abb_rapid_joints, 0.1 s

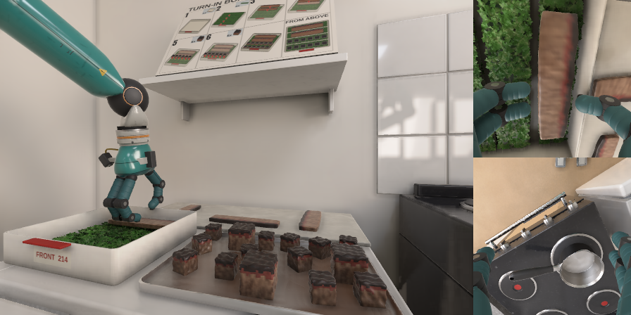R joints 133 76 -61 106 125 -115 -19, 389 -204 1168, 0 0 -100, 0 100 0, 126, tips 0 -75 146, 12 74 147, -12 74 147. L joints 54 130 -59 116 -70 49 35, 357 543 889, 15 8 -99, 87 46 17, 44, tips 0 32 129, 12 -29 131, -12 -29 131. Torso joints 406. Base. Head 46 0. Camera 162 65 1007, 70 72 0, 72 -70 0
T_ROB_R: MoveAbsJ [133.1,76.4,-60.8,105.7,125.4,-115.1,-19.3], vmax, fine, tool0;
T_ROB_R: g_MoveTo 126.1;
T_ROB_R: Set_thumb [0.0,-74.9,145.6];
T_ROB_R: Set_index [11.5,73.6,146.7];
T_ROB_R: Set_middle [-11.5,73.6,146.7];
T_ROB_L: MoveAbsJ [53.8,130.4,-59.3,115.6,-69.7,48.5,35.0], vmax, fine, tool0;
T_ROB_L: g_MoveTo 44.1;
T_ROB_L: Set_thumb [0.0,31.9,129.3];
T_ROB_L: Set_index [11.5,-29.2,130.8];
T_ROB_L: Set_middle [-11.5,-29.3,130.9];
Set_torso [406.3];
Set_base [0.0,0.0,0.0];
Set_head [45.9,0.0];

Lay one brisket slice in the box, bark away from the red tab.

T_ROB_L: MoveAbsJ [54.8,131.1,-58.1,114.8,-67.4,51.2,33.3], vmax, fine, tool0;
T_ROB_L: g_MoveTo 44.3;
T_ROB_L: Set_thumb [0.0,32.2,129.1];
T_ROB_L: Set_index [11.5,-29.5,130.0];
T_ROB_L: Set_middle [-11.5,-30.2,130.9];
Set_base [0.0,0.1,0.0];
Set_head [45.9,0.1];
